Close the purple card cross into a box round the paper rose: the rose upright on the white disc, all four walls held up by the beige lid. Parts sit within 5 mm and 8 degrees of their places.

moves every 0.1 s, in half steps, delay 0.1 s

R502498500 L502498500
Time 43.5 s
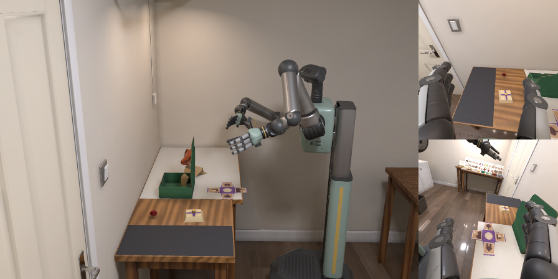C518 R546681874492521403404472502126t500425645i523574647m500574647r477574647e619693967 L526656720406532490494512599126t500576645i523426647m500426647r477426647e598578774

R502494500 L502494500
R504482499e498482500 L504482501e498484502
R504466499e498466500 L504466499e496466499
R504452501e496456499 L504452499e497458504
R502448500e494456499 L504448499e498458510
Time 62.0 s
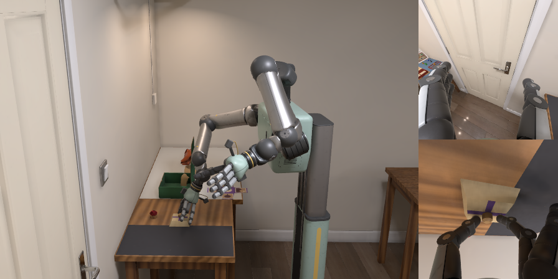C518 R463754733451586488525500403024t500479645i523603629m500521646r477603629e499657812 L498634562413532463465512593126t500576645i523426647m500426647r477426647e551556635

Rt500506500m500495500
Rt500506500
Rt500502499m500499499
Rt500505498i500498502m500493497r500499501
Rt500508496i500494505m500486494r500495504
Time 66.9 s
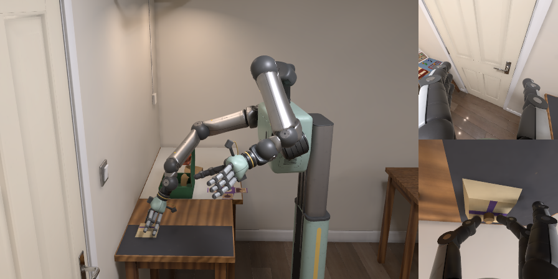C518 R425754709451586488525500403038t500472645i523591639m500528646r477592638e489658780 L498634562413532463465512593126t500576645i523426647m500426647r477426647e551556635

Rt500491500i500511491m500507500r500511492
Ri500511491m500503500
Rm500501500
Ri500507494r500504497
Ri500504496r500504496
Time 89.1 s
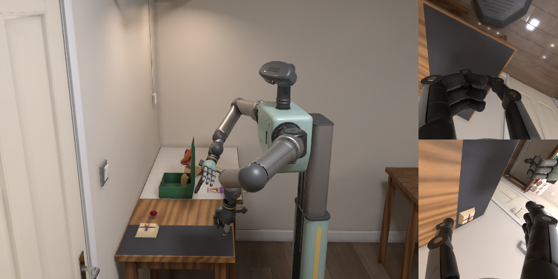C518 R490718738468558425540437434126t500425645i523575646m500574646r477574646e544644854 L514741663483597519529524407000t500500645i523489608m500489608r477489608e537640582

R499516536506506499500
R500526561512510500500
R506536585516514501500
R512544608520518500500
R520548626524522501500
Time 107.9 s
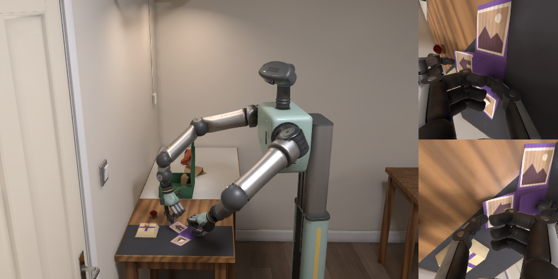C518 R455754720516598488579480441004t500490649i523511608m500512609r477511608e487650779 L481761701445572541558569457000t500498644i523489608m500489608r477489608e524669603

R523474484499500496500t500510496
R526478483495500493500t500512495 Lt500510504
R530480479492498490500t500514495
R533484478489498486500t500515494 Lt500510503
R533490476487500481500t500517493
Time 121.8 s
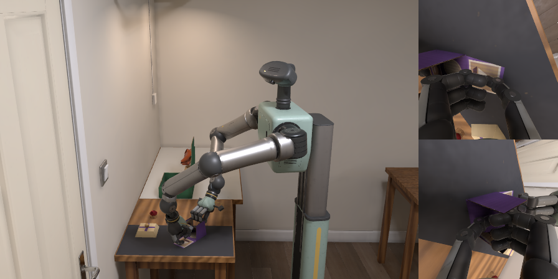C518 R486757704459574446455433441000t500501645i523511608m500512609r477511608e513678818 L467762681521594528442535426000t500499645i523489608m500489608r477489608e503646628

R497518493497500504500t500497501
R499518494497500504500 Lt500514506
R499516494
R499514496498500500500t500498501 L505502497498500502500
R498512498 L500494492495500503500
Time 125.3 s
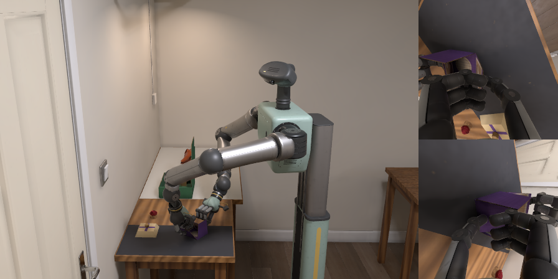C518 R492758713455568441460426446001t500493648i523511608m500512609r477511608e522679827 L468753682515597519441524423000t500499645i523489608m500489608r477489608e503640625

R512506512t500509497 L494514487490500508500
R506502503 Lt500501500
hold
hold
Rt500501499
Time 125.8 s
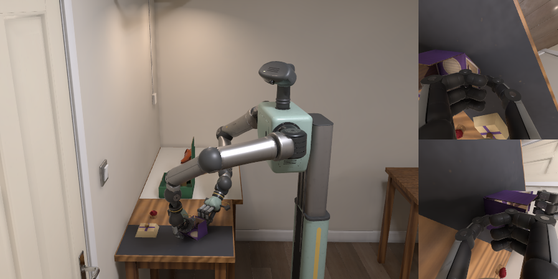C518 R493758714456568442459427446000t500499646i523511608m500512609r477511608e523678828 L467754681513598516440521423000t500500645i523489608m500489608r477489608e503640625

hold
L502500500
R504504503502500498500 L502500502
R505508507505500497500 L503502505
R503510507505500495500 L505502507
R498510502505500497500 L506500509
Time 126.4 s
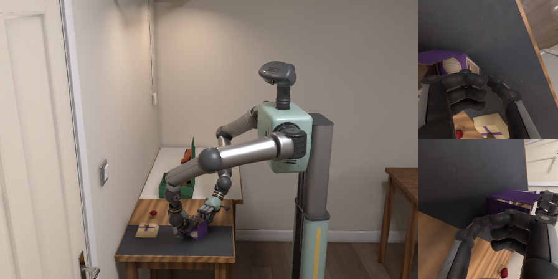C518 R493760715457571443457429444000t500500645i523511608m500512609r477511608e522678828 L468755682513598516440521423000t500500645i523489608m500489608r477489608e503641626

R495506493504500499500 L510492512502500498500
R494502489 L511484514507500495500
R496500491 L513480517512500492500
L517480520514500489500
L520488522517500487500
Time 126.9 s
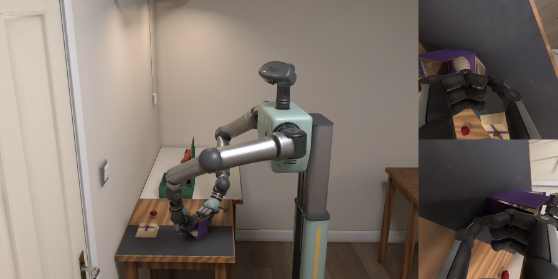C518 R492761713458572445457431443000t500501645i523511608m500512609r477511608e521678826 L471751686519595524442530425000t500500645i523489608m500489608r477489608e503641625

Rt500499501 L520496524519500487500
L520502522521500486500
L521508520521500484500
L519510520519500485500
L517510520514500490500t500498499
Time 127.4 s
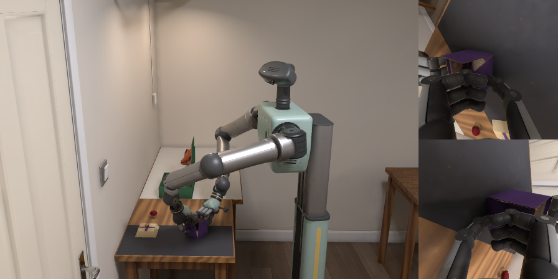C518 R492761713458572445457431442000t500500645i523511608m500512609r477511608e521678826 L476752693531586540447551432000t500501645i523489608m500489608r477489608e504647624

L517508520507500495500
Rt500498500 L517508520
L515508517
L515510515
L514512513
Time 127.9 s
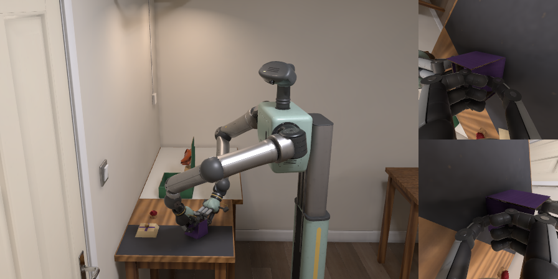C518 R492761713458572445457431443000t500500644i523511608m500512609r477511608e521678826 L480755698533584543448554434000t500500645i523489608m500489608r477489608e504651625

L512514512
Rt500498501 L510516510
R504500501 L509516508t500499500
R506498503498500502500 L509516508
R505496505495500503500 L509516508
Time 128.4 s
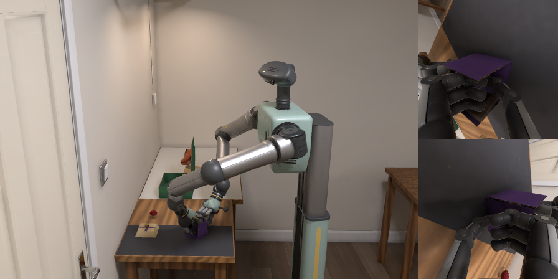C518 R492761714458572444457430443000t500500645i523511608m500512609r477511608e521678827 L482759701533584543448554434000t500499645i523489608m500489608r477489608e505654627

R506496503495500503500t500498501 L506514503
Rt500499501 L502510500
R504498501t500501500 Lt500501500
Lt500503501
hold
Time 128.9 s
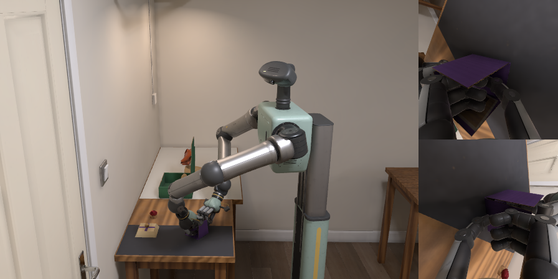C518 R493760714457570443458428444000t500499645i523511608m500512609r477511608e523679828 L482761701533584543448554434000t500497643i523489608m500489608r477489608e505655628

Lt500505502
hold
Lt500506503
hold
Lt500506503
Lt500507504
hold
Lt500508504
hold
Lt500508504
L502502498
L503498496t500509504
L501490494t500509504
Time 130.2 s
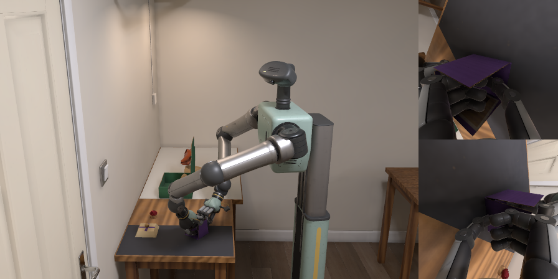C518 R493760715457570443458428444000t500500645i523511608m500512609r477511608e523679828 L482760701533584543448554434000t500500645i523489608m500489608r477489608e505655628

L498484491
L494478489
L492474486
L492476486t500501501
L491480484t500495498
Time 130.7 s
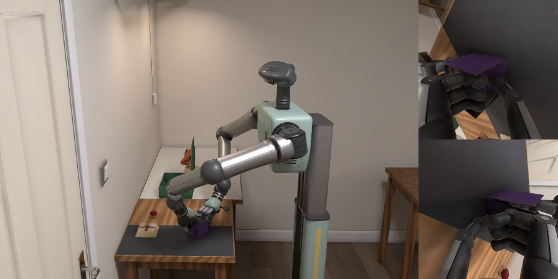C518 R493760714457570443458428444000t500500645i523511608m500512609r477511608e523679828 L480756699533584543448554434000t500506648i523489608m500489608r477489608e505652625

L487482481t500494497
L486486477t500494497
R504494503503500496500 L485492475
R509488508509500494500 L483494474
R515476515519500487500 L481492472495500503500e495484505
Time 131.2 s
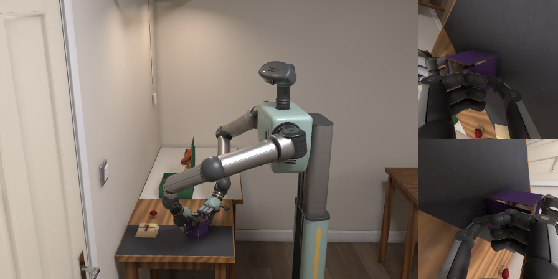C518 R493759715459573445456431442000t500500645i523511608m500512609r477511608e522677828 L475752693533584543448554434000t500501645i523489608m500489608r477489608e505649624

R521466520526500481500e457456490 L478488467493500507500e494476501
R522456525529500477500e434442471 L478484467488500508500
R521452527531500477500e416430449 L480482466486500510500
R521440528533500478500e411422436 L486470467486500511500
R521424530533500478500e418416427 L493450462488500512500
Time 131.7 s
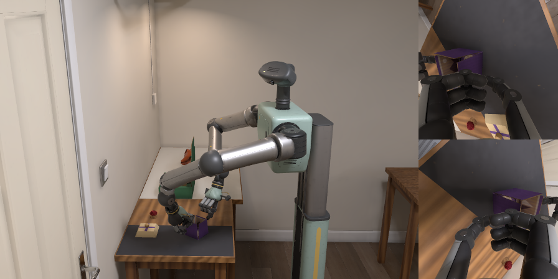C518 R500745723477592468445460427000t500500645i523511608m500512609r477511608e505661820 L469746682525591532444541428000t500500645i523489608m500489608r477489608e504641622

R519426530528500481500e437414437 L505436454488500512500
R518442524521502486500 L517430442487500516500
R513462515514502490500 L524434429484498517500
L530446418482498519500
R502496500 L532460410482500521500
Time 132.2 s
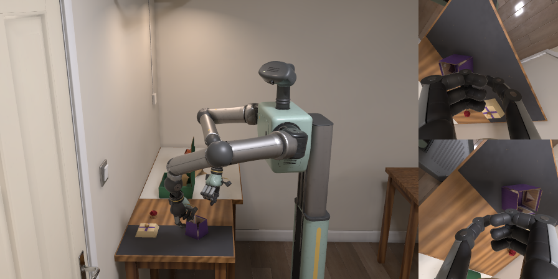C518 R503735728485597480441475423000t500500645i523511608m500512609r477511608e496647811 L473731665511597521440523423000t500500645i523489608m500489608r477489608e514626605

L530468408481500523500e557462438
L532474406481498523500e560468442
L532480406482498521500e564484441
L533486404482498521500e571510438
L533490403479498522500e577518439
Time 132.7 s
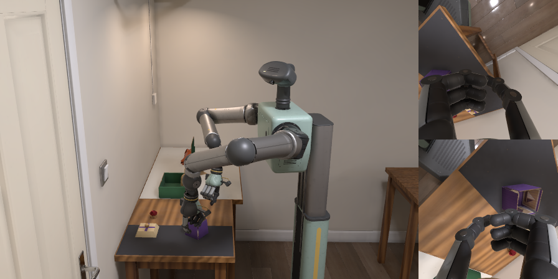C518 R503735728485597480441475423000t500500645i523511608m500512609r477511608e496647810 L481725636487599502439494421000t500500645i523489608m500489608r477489608e533621586

L533494403479500522500
L533496404481500523500e588532448
L532502406482498521500
L532508410482498521500
L527512426484498519500e583538471
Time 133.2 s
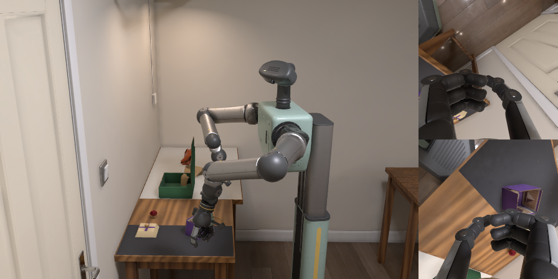C518 R503735728485597480441476423000t500500645i523511608m500512609r477511608e496647811 L488725609467593486444468423000t500500645i523489608m500489608r477489608e558628572

L520512449487498514500
L512506472492500509500
hold
hold
hold
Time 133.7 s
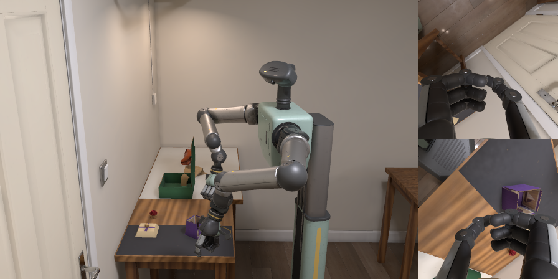C518 R503735728485597480441475423000t500500645i523511608m500512609r477511608e496647811 L490727603462591482446462425000t500500645i523489608m500489608r477489608e568633569

hold
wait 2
R503498505 L501498504
L501496506
hold
hold
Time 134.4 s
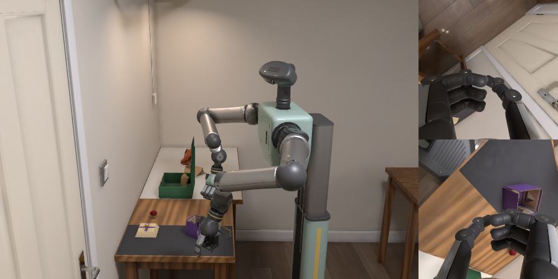C518 R503735728485597480441475423000t500500645i523511608m500512609r477511608e496647811 L490727604462591482446462425000t500500645i523489608m500489608r477489608e567632569

hold
Rt500497501i500501503m500500503r500501503
Rt500481506i500514522m500507519r500514522
Rt500454507i500546536m500530536r500548535
Rt500438502i500579522m500553534r500574525
Rt500440495i500577500m500551520r500570505
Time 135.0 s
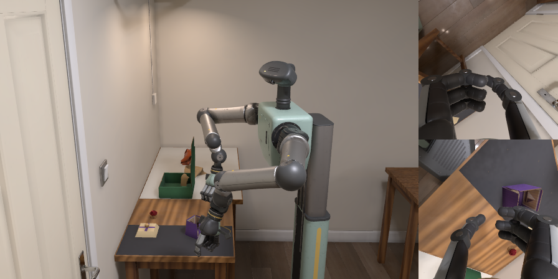C518 R503735728485597480441476423053t500467653i523551644m500537643r477551644e496647811 L490727604462591482446462425000t500500645i523489608m500489608r477489608e567632569

Rt500458492r500546490
Ri500521488m500516498r500521489
Rr500509494
Ri500502498m500504499r500507494
R493498505502496500500t500501499m500498499r500506496
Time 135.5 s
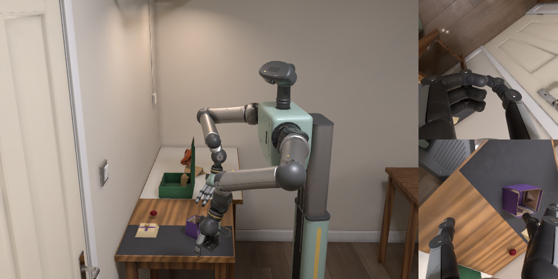C518 R503735728485597481442476422126t500426645i523601631m500574647r477600631e496647811 L490727604462591482446462425000t500500645i523489608m500489608r477489608e567632569

R478498508504486501500t500505500m500493500
R455498512508472502500t500509500m500490500
R425498518511458504500t500510500m500490500
R404496524511448504500t500510500m500489500
R397494527514442503500t500508499m500489500e496468501
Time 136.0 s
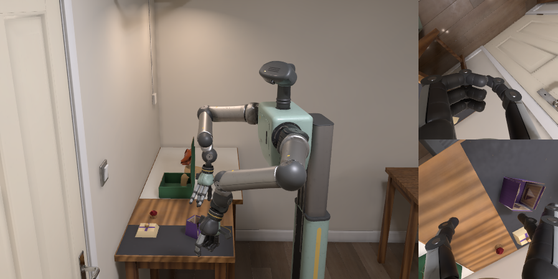C518 R487735732488598484468482407106t500436646i523600632m500560647r477603629e497644813 L490727604462591482446462425000t500500645i523489608m500489608r477489608e567632569

R393492528514438503500t500506499m500489500 L502498502
R395492527512438502500t500506499m500489500
R395494527512438502500t500507500m500489500
R393494524512438502500t500508500m500488500
R393496526512438500500t500509500m500488500e475474442
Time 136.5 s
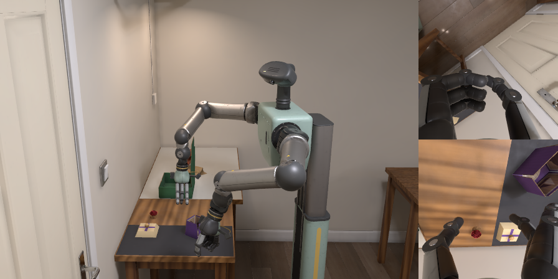C518 R454733740495600492532494405077t500447645i523600632m500542647r477603629e493637807 L490727604462591482446462425000t500500645i523489608m500489608r477489608e567633569

R393498526510436500500t500509500m500495500
R395502525510438500500t500509500m500495500
R403510526511442498500t500509500m500496500
R418512523509450498500t500509500
R444512516504462499500t500509500
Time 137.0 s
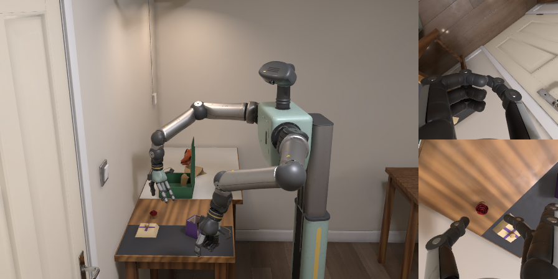C518 R428736746501600499576499435058t500458645i523600632m500535647r477603629e487634785 L490727604462591482446462425000t500500645i523489608m500489608r477489608e568633569

R470510508502478500500t500502500m500494499r500499501
R491504506502492502500t500510498i500500499m500482496r500497503
Rt500502500i500503497m500501500r500499500
Rt500503500r500501499
R502500500i500504496
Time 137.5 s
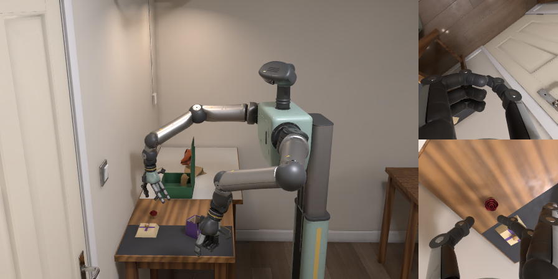C518 R426737747500600500580500440049t500464645i523599632m500531646r477600632e486635780 L490727604462591482446462425000t500500645i523489608m500489608r477489608e568633569

R502500500r500504496
R504506501i500504496r500503497
R506516499i500504496
R509534498i500504496r500503497
R509554494
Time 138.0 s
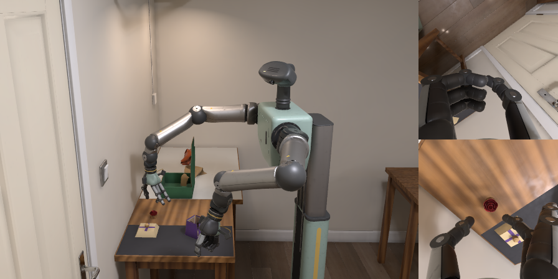C518 R426741746500600500580500440052t500465645i523598633m500534647r477600631e486638779 L490727604462591482446462425000t500500645i523489608m500489608r477489608e568633569

R509562494
R507556495
R506548499i500504496
R504540501
R504530503
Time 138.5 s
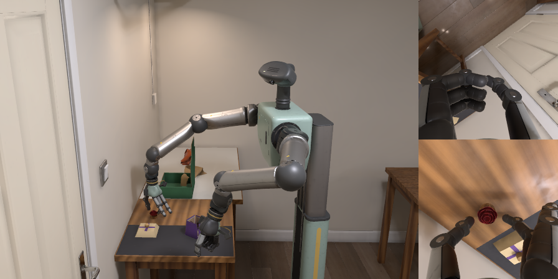C518 R427756744500600500580500440052t500465645i523598633m500534647r477600631e487648774 L490727604462591482446462425000t500500645i523489608m500489608r477489608e568633569

R504520503
R504512503i500504496
hold
hold
hold
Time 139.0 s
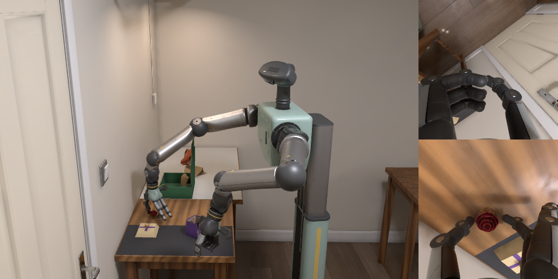C518 R427759745500600500580500440052t500465645i523597634m500534647r477600631e487651773 L490727604462591482446462425000t500500645i523489608m500489608r477489608e568633569

R500498500t500503500i500505495m500497500r500502498
R498498502t500505500m500495500
Rt500505500m500495500
R504498503t500505500m500495500
Rt500505500m500495500
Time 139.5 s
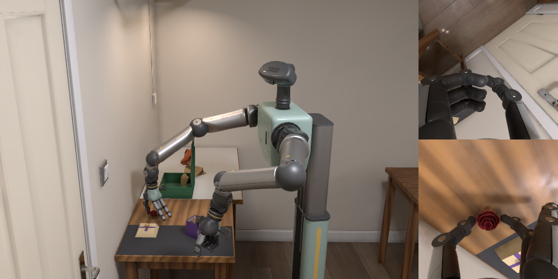C518 R427759744500600500580500440041t500470645i523598633m500529647r477600632e487651771 L490727604462591482446462425000t500500645i523489608m500489608r477489608e568633569

Rt500505500m500495500
Rt500505500m500495500
Rt500505500m500495500
Rt500505500m500495500
Rt500501500m500499500
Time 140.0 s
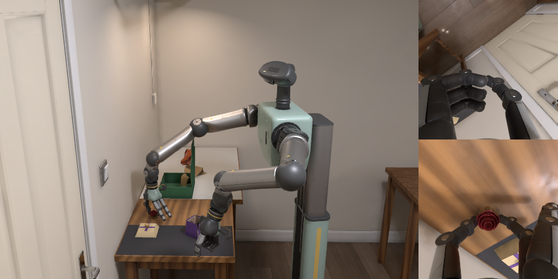C518 R427759744500600500580500440031t500475645i523598633m500523647r477600632e487651771 L490727604462591482446462425000t500500645i523489608m500489608r477489608e568633569

Rt500503499i500504497m500494498r500502498
Rt500504498i500501499m500493497r500499501
Rt500506499i500498501m500492498r500497502
Rt500505499i500496503r500496503
Ri500494505
Ri500493505r500494504
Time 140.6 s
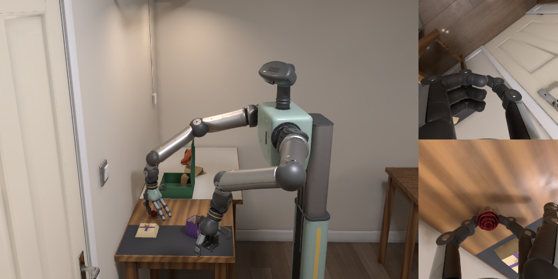C518 R427759744500600500580500440028t500476645i523596635m500522646r477596635e487651771 L490727604462591482446462425000t500500645i523489608m500489608r477489608e568633569

Ri500495504
Ri500499501r500495504
Ri500499500r500495503
R503500505i500502499r500497502
Ri500501499r500501499
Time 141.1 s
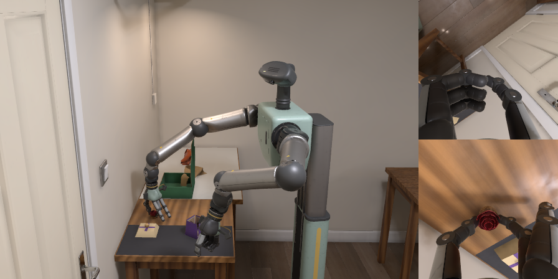C518 R427759744500600500580500440028t500476645i523591639m500522646r477589640e487651771 L490727604462591482446462425000t500500645i523489608m500489608r477489608e568633569

Ri500498501r500499500 L502498502
R504500503i500498501
Ri500497502
R504496503i500497502
R504490503
R506474501
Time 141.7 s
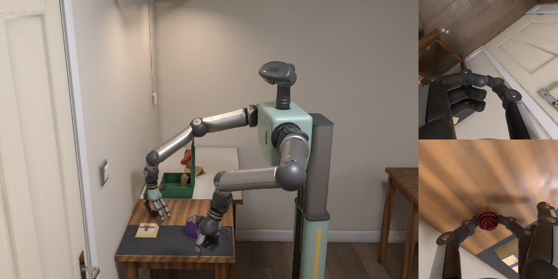C518 R427759745500600500580500440028t500476645i523589640m500522647r477587640e487651772 L490727604462591482446462425000t500500645i523489608m500489608r477489608e567633569

R508454500500498500500
R516442493500496500500
R527438485500492500500e495446524
R541438475500486500500e497448526
R553444467500480500500e497458524
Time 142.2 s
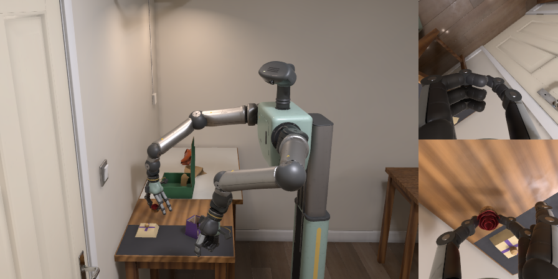C518 R432744741500600500584501445028t500476645i523587641m500522647r477587640e486638781 L490727604462591482446462425000t500500645i523489608m500489608r477489608e568633569

R561456461498476498500e499464514
R563466459498474498500e501472506
R568472456500474500500
R570476454500474500500
R572482455500474498500
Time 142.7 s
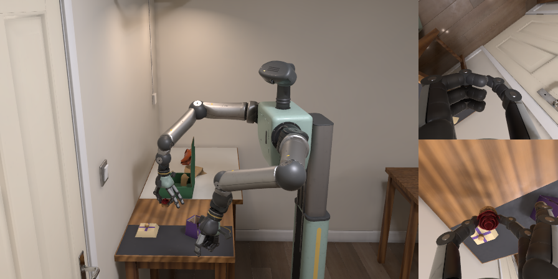C518 R448735730499600500593501465028t500476645i523587641m500522647r477587640e486630784 L490727604462591482446462425000t500500645i523489608m500489608r477489608e567632569

R570484452500472498500
R570490452500472500500
R572494453500474500500
R572496453498474498500
R570498454498474498500e499496465
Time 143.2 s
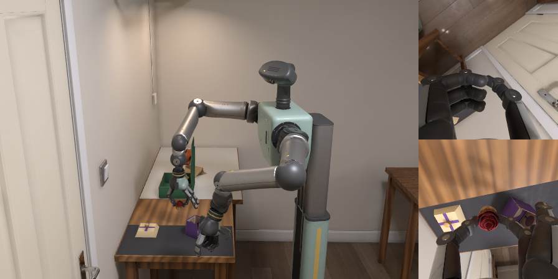C518 R467732716500600500599501490028t500476645i523587641m500522647r477587640e486628779 L490727604462591482446462425000t500500645i523489608m500489608r477489608e567632569

R570502456500474500500
R568506456500476500500
R556508464498480498500
R539510477498486498500
R520508490500492500500
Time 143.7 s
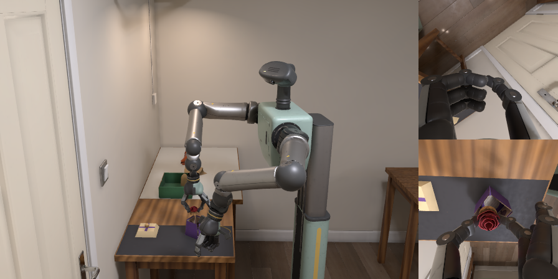C518 R483734704500600500599500512028t500476645i523587641m500522647r477587640e486629770 L490727604462591482446462425000t500500645i523489608m500489608r477489608e567633569

R509502498500496500500
hold
R502498502
hold
hold
hold
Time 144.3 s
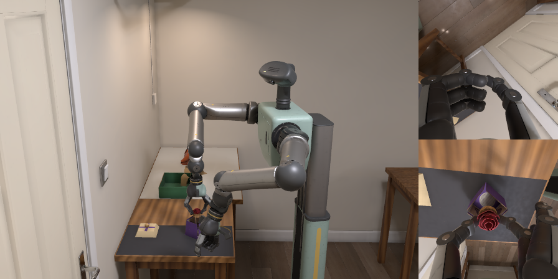C518 R485735703501600500599499514028t500476645i523587641m500522647r477587640e486629769 L490727604462591482446462425000t500500645i523489608m500489608r477489608e567633569

R500498502
hold
hold
hold
R500508498504500501500
R499520496508500500500
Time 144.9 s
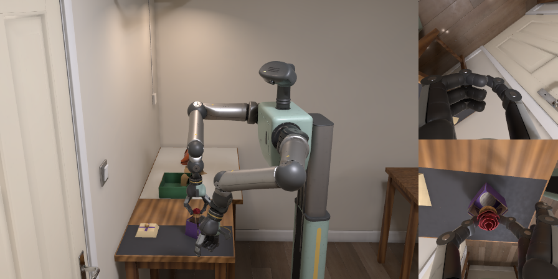C518 R484736703501600502599499514028t500476645i523587641m500522647r477587640e486629767 L490727604462591482446462425000t500500645i523489608m500489608r477489608e567633569

R499534496508500500500
R500544498
R502548502502500500500
R501548506
R503544505
